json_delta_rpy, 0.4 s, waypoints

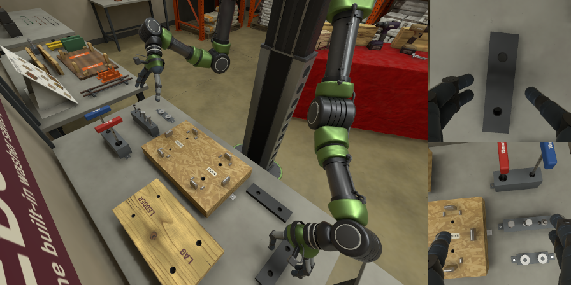R 512 -286 1063, 47 0 -88, 0 -100 0, 126, tips 0 -75 146, 12 74 147, -12 74 147. L 577 487 867, 24 -1 -97, -2 -100 0, 68, tips 0 43 145, 12 -42 147, -12 -42 147. Base. Camera 834 429 1525, -49 -47 -73, -71 71 2

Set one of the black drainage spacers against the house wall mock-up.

{"right": {"position": {"x": 0.1, "y": 0.0, "z": -0.1}}, "left": {"position": {"x": -0.9, "y": -0.9, "z": -49.9}, "thumb": {"thumb_x": 0.0, "thumb_y": 0.3, "thumb_z": 0.0}, "index": {"index_x": 0.0, "index_y": -0.6, "index_z": 0.0}, "middle": {"middle_x": 0.0, "middle_y": -0.6, "middle_z": 0.0}}}
